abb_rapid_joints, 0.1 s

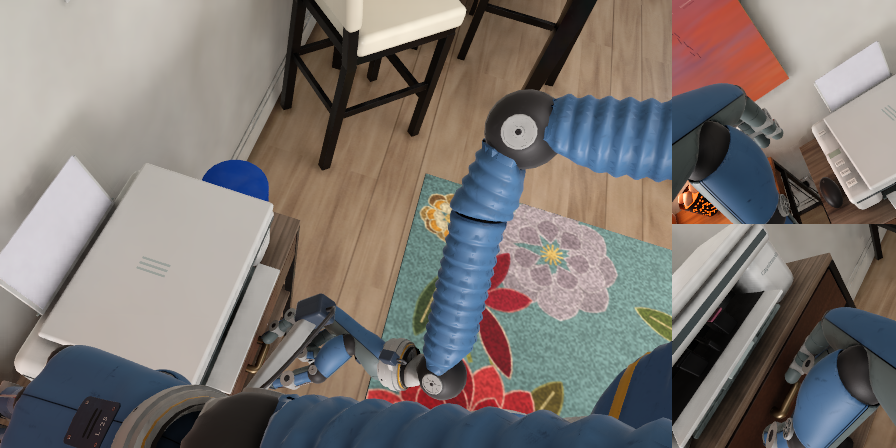R joints 72 10 41 90 5 77 47, 698 -60 694, 72 53 -45, 45 -85 -28, 40, tips 26 34 198, 25 131 199, 3 67 117, -18 65 106. L joints 145 -12 1 99 18 -8 -6, 771 168 1112, 0 0 -100, -100 0 0, 154, tips 26 17 196, 37 -167 198, 7 -168 200, -22 -169 194. Torso joints 324. Camera 612 220 1701, 6 -51 -86, -95 -29 11
T_ROB_R: MoveAbsJ [71.9,10.1,41.0,90.2,5.3,77.0,46.6], vmax, fine, tool0;
T_ROB_R: g_MoveTo 39.6;
T_ROB_R: Set_thumb [26.3,33.7,198.4];
T_ROB_R: Set_index [24.7,130.9,199.4];
T_ROB_R: Set_middle [3.1,67.3,116.5];
T_ROB_R: Set_ring [-18.3,64.6,106.3];
T_ROB_L: MoveAbsJ [144.7,-12.1,1.1,99.4,18.1,-8.1,-6.2], vmax, fine, tool0;
T_ROB_L: g_MoveTo 153.6;
T_ROB_L: Set_thumb [26.4,17.3,196.4];
T_ROB_L: Set_index [37.1,-167.1,198.5];
T_ROB_L: Set_middle [7.1,-167.7,199.6];
T_ROB_L: Set_ring [-22.1,-168.6,193.7];
Set_torso [324.0];

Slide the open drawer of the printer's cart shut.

T_ROB_R: MoveAbsJ [71.4,10.8,40.1,97.5,4.1,84.0,48.2], vmax, fine, tool0;
T_ROB_R: g_MoveTo 40.7;
T_ROB_R: Set_thumb [26.4,33.1,198.4];
T_ROB_R: Set_index [16.7,127.9,197.4];
T_ROB_R: Set_middle [3.0,69.1,118.3];
T_ROB_R: Set_ring [-18.3,64.4,105.7];
T_ROB_L: MoveAbsJ [144.8,-12.1,1.2,99.6,18.2,-8.0,-6.2], vmax, fine, tool0;
